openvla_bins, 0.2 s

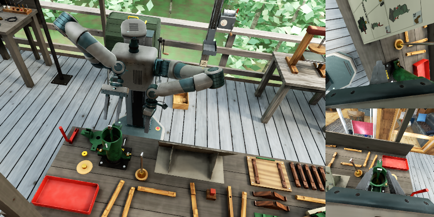R -264 50 1108, -15 99 2, -99 -15 4, 50. L -97 134 1308, -17 88 44, -24 40 -89, 0. Base. Camera 1206, 8 -69 -72

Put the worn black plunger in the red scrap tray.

125 143 131 128 128 128 99 128 128 128 128 128 128 0 128 128 128
